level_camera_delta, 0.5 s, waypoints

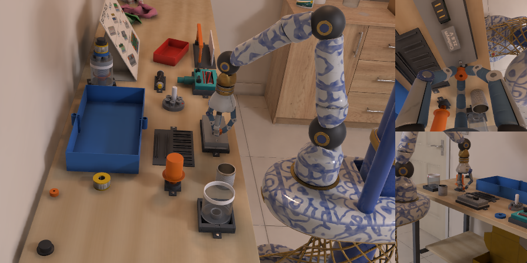R 156 904 1365, -1 100 -1, 70 0 -71, 19, tips 0 -18 146, 15 8 146, -16 9 146. Base. Camera 994, 5 56 83, 100 -9 0

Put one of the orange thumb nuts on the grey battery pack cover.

R499504500500499500485t500515492i481489488m520489488 B500500500
